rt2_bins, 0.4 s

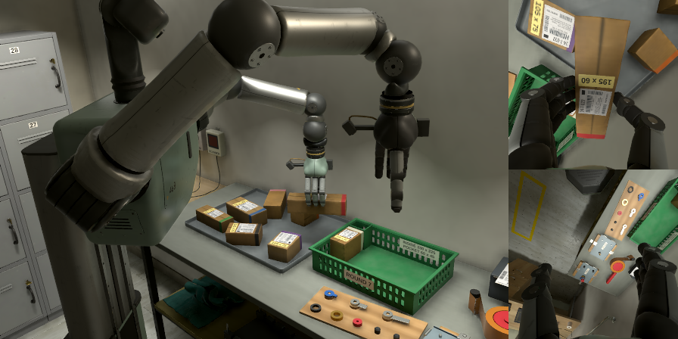R 560 -1 477, 0 0 -100, 0 100 0, 126, tips 0 -75 145, 23 74 147, 0 74 147, -23 74 147. L 371 585 173, 0 0 -100, 4 100 0, 52, tips 0 38 145, 23 -33 147, 0 -33 147, -23 -33 147. Base. Camera 480 -877 869, -19 91 -37, 98 18 -7

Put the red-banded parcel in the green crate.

0 128 128 128 128 128 128 0 128 128 128 128 128 128 128 128 128 128 128 128 204 84 138 128 129 78 179 128 128 128 128 128 128 128 128 128 128 128 128 128 128 128
